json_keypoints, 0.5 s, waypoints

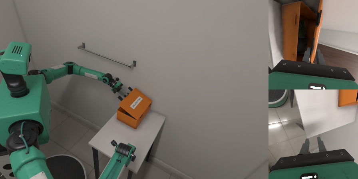R 558 -309 160, 33 28 -90, 68 59 43, 30. L 697 211 195, 61 -60 -52, 32 -41 85, 22. Base. Camera 319 -752 1063, 34 72 -61, 93 -35 10
{"right": {"points": [519.2, -341.9, 268.4, 541.5, -323.3, 149.3, 575.4, -293.9, 170.6]}, "left": {"points": [623.5, 282.7, 257.3, 703.8, 202.6, 213.0, 690.3, 219.8, 177.3]}, "base": [0.0, 0.0, 0.000]}

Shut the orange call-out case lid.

{"right": {"points": [519.2, -341.8, 268.4, 541.3, -323.4, 149.2, 575.6, -293.6, 170.7]}, "left": {"points": [618.8, 287.5, 242.4, 700.2, 206.3, 202.0, 687.6, 222.6, 165.7]}}
